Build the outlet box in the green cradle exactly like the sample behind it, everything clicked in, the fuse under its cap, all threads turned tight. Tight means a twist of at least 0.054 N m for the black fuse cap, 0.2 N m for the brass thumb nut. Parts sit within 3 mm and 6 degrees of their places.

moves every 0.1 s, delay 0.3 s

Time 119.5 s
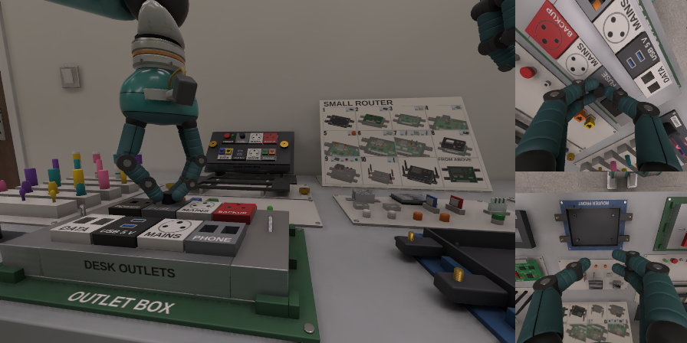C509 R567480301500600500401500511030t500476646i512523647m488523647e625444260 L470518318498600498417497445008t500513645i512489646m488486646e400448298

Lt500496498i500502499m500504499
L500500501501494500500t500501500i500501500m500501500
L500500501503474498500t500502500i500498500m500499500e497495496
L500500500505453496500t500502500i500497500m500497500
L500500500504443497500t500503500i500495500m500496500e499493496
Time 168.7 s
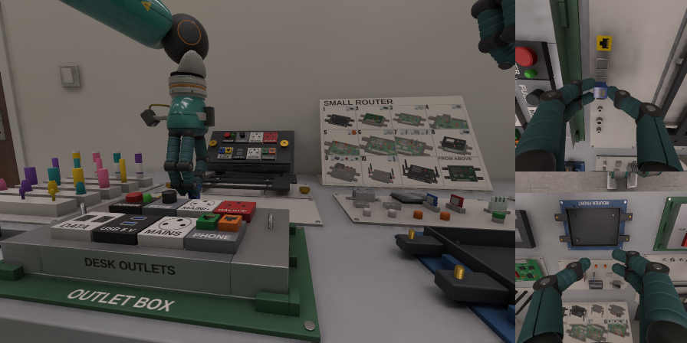C509 R567479301500600500401500511030t500476646i512523647m488523647e625444260 L471518340500600500515500599015t500516645i512484646m488483646e412437300

L479495455e469494475
L478499454
L478500455
L479501458
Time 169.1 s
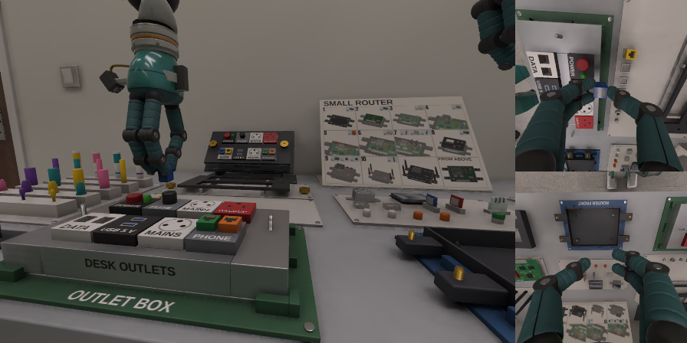C509 R567479301500600500401500511030t500476646i512523647m488523647e625444260 L463510323500600500515500599015t500516645i512485646m488483646e399432290

L486507470499500501500
L493511484
L497509494
L499505498
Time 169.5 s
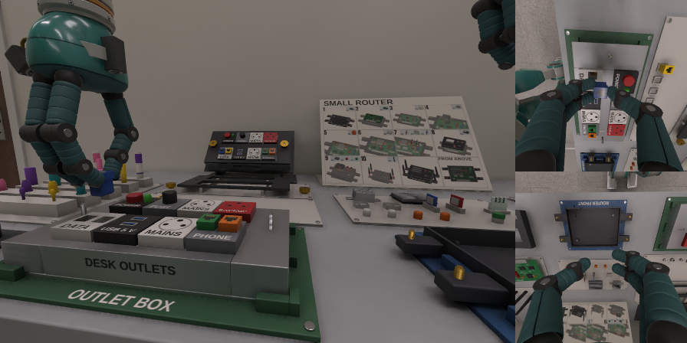C509 R567479301500600500401500511030t500476646i512523647m488523647e626444260 L455510307500600500515500599015t500516645i512485646m488483646e389434281

hold
hold
hold
L500501501
